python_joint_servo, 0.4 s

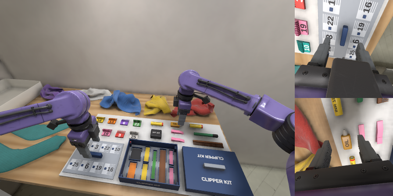R joints 105 37 79 79 -42 -110 -1, 583 -199 65, 0 0 -100, -98 21 0, 60. L joints 124 53 67 117 -38 -103 -10, 437 188 80, 0 0 -100, -98 19 0, 60. Torso joints 550. Base. Camera 137 -6 521, 80 -5 -59, -6 -100 0
right.servo_j([1.833, 0.645, 1.380, 1.380, -0.735, -1.923, -0.022])
right.gripper.move(0.060)
left.servo_j([2.166, 0.918, 1.162, 2.034, -0.665, -1.795, -0.175])
left.gripper.move(0.060)
torso.move(0.550)
base.move(0.000, 0.000, 0.000)

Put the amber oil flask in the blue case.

right.servo_j([1.821, 0.646, 1.385, 1.387, -0.751, -1.912, -0.024])
left.servo_j([2.165, 0.918, 1.162, 2.033, -0.666, -1.794, -0.179])
